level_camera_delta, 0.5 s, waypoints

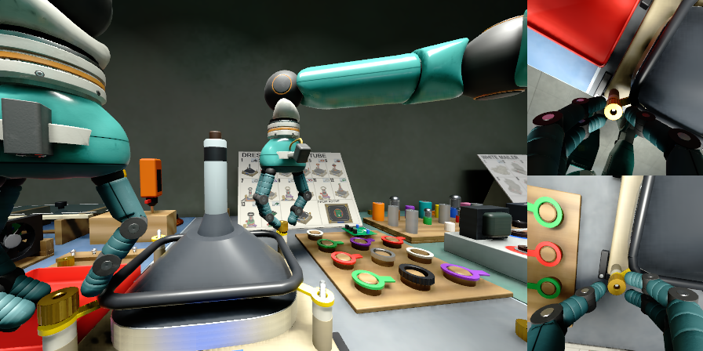R 37 92 333, 0 100 0, -94 0 -33, 21, tips 0 -19 146, 12 19 146, -12 18 147. L -161 93 138, 0 100 0, 85 0 53, 21, tips 0 20 146, 12 -18 146, -12 -18 147. Base. Head -7 2. Camera 197, 0 4 100, 100 0 0

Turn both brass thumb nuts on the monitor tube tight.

R498499501500366500501t500500500i500499500m500500500 L498500500501367499499t500500500i500500500m500500500 B500500500 E500500
